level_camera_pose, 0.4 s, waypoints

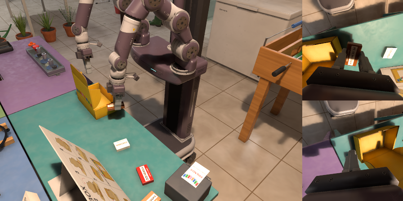R -329 650 1094, 15 94 -31, 58 -33 -75, 0. L -147 672 836, -9 99 -4, 29 -1 -96, 39. Base. Camera 765, 1 61 79, 100 -2 0
R418662524515594469558467425000 L463668459491599496529499404039 B500500500

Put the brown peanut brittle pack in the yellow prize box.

L445669481492599493560500420035
